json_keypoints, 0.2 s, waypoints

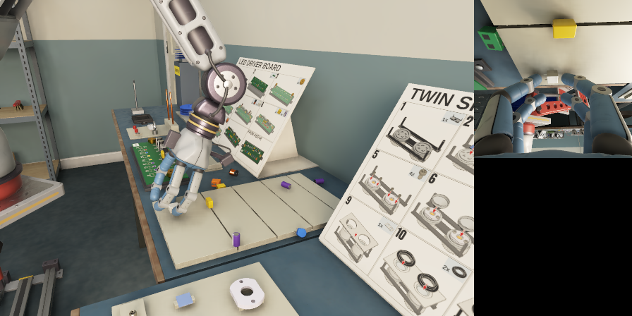R 410 -378 35, -34 35 -87, -72 -69 1, 30, tips 18 -25 146, 18 21 146, -18 20 146, -18 -20 146. Base. Camera -45 -692 339, 87 32 -37, 35 -94 0
{"arm": {"points": [451.3, -419.4, 140.0, 428.1, -360.2, 35.2, 391.9, -395.0, 35.6], "thumb": [18.4, -25.1, 146.2], "index": [18.4, 21.2, 145.9], "middle": [-18.4, 20.4, 145.8], "ring": [-18.4, -20.4, 146.1]}, "base": [0.0, 0.0, 0.000]}

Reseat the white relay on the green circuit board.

{"arm": {"points": [447.3, -420.3, 155.1, 427.5, -366.3, 47.3, 391.8, -395.5, 49.0], "thumb": [18.4, -23.1, 147.2], "index": [18.4, 23.2, 146.9], "middle": [-18.4, 23.4, 146.8], "ring": [-18.4, -23.4, 147.1]}}
